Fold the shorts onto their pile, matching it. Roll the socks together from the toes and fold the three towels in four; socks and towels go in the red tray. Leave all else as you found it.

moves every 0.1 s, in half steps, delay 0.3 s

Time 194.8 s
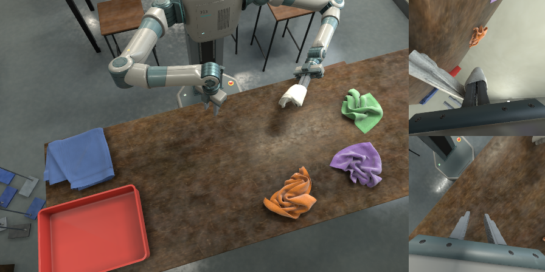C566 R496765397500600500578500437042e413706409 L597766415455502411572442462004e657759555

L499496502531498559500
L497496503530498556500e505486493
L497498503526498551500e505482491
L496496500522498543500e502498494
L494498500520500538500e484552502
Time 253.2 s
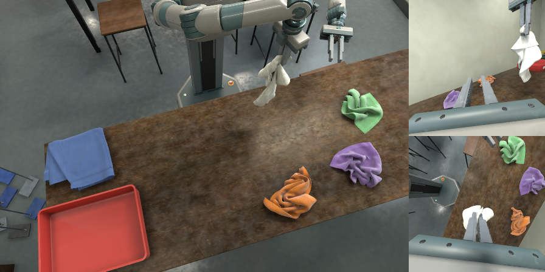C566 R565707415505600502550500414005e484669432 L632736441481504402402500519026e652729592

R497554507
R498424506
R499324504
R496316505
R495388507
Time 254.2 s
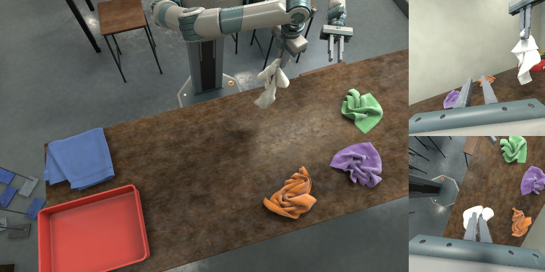C566 R564710415505600502550500414005e482671430 L632736441481504402402500519026e652729592

hold
hold
hold
hold
hold
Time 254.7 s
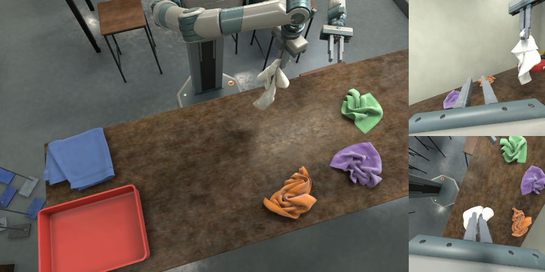C566 R564710415504600502550500414005e482671430 L632736441481504402402500519026e652729592

hold
hold
hold
hold
hold
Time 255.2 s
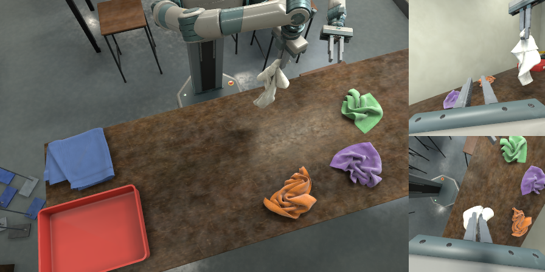C566 R564710414504600502550500414005e482671430 L632736441481504402402500519026e652729592

hold
hold
hold
hold
hold
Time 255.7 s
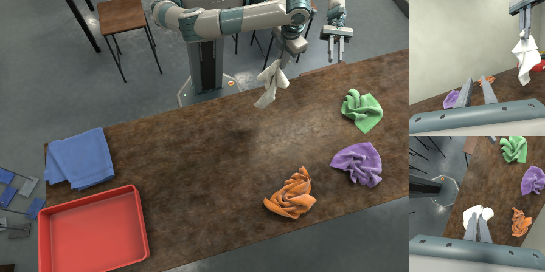C566 R564710414504600502550500414005e482671430 L632736441481504402402500519026e652729592

hold
hold
hold
hold
hold
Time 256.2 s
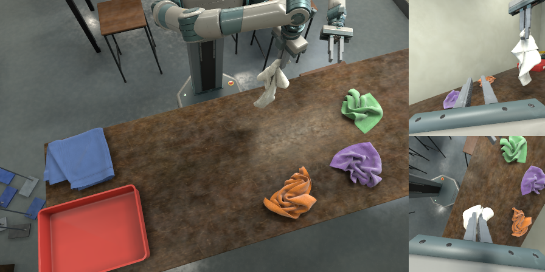C566 R564710414504600502550500414005e482671430 L632736441481504402402500519026e652729592

hold
hold
hold
hold
hold
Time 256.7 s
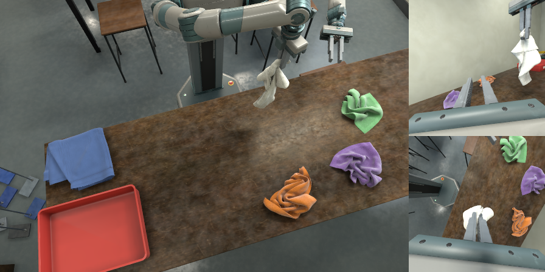C566 R564710414504600502550500414005e482671430 L632736441481504402402500519026e652729592

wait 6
L496498500501500503500
L494498500502500507500
L491498496504500512500
L487498495505502519500
L483498494507502526500
L479500492511502532500
L478500489513502537500
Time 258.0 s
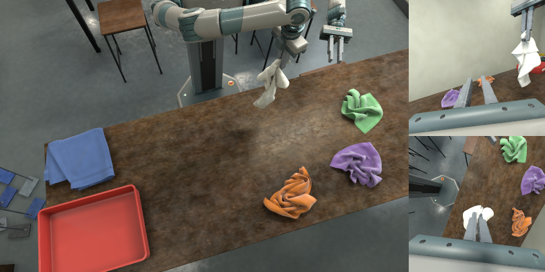C566 R564710414504600502550500414005e482671430 L631736440481504402402495519026e652729591

L475502488515502544500
L471504487517502550500
L465504484518502554500
Re508502501 L463506484520500559500e512490468
L460506482522500564500e513492466
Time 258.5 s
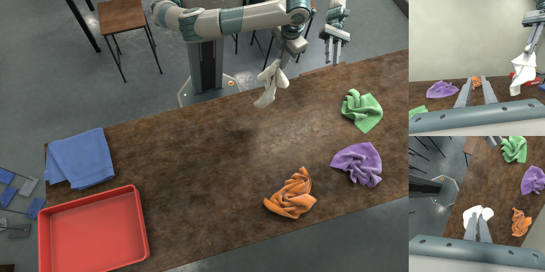C566 R564710414504600502550500414005e482671430 L627737438478508403408465519026e653726588

L455508483526500570500
L451512481531500576500
L451514483531500574500
L450514485531498576500e511500461
L447514486533498577500e510504459
